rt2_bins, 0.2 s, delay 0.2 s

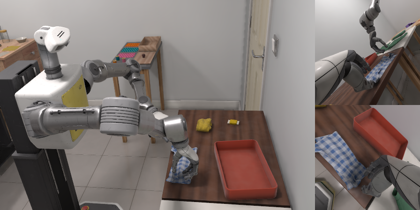R 555 -101 845, -43 -9 -90, 88 19 -44, 29, tips 15 28 134, 24 73 135, 7 73 135, -11 75 131. L 482 132 842, 43 -39 -82, -61 55 -57, 30, tips 15 -27 134, 24 -73 136, 6 -74 135, -11 -74 131. Base. Camera 670 -1062 1681, -17 86 -47, 99 15 -8

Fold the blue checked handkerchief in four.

0 122 130 117 126 136 126 195 128 129 128 128 127 128 128 128 128 128 128 128 133 123 117 128 128 128 182 128 128 128 128 128 128 128 128 128 128 128 128 128 128 128
